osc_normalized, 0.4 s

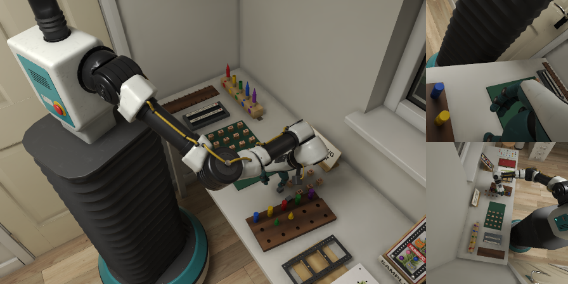R 271 -503 862, 1 1 -100, -24 97 1, 32, tips 15 23 124, 24 70 125, 7 70 126, -10 40 66, -21 40 59. Base. Camera -372 -825 1850, 50 45 -74, 61 -79 -7

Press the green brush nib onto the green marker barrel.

[-0.410, -0.345, -0.096, -0.005, 0.003, 0.318, 0.34, 0.000, 0.000, 0.000, 0.000, 0.000, 0.000, 0.000, 0.000, 0.000, 0.000, 0.000, 0.000, 0.000, 0.000, 0.000, 0.000, 0.000, 0.000]
